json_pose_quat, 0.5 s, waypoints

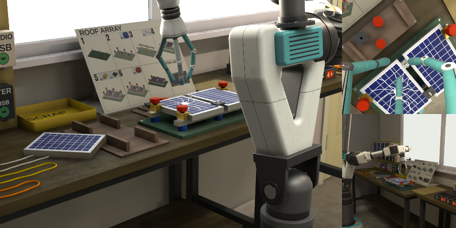R 613 -249 108, -2 -19 -98, -93 -36 8, 43, tips 0 -28 200, 24 14 199, -24 14 199. Base. Camera -681 981 525, 71 -65 -29, -68 -74 0
{"arm": {"position": [0.613, -0.249, 0.108], "rotation": [0.082, 0.823, -0.559, 0.047], "gripper": 0.043, "thumb": [0.000, -0.028, 0.200], "index": [0.024, 0.014, 0.199], "middle": [-0.024, 0.014, 0.199]}, "base": [0.000, 0.000, 0.000]}

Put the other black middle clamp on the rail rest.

{"arm": {"position": [0.471, -0.278, 0.095], "rotation": [0.084, 0.860, -0.501, 0.047], "middle": [-0.025, 0.014, 0.199]}}
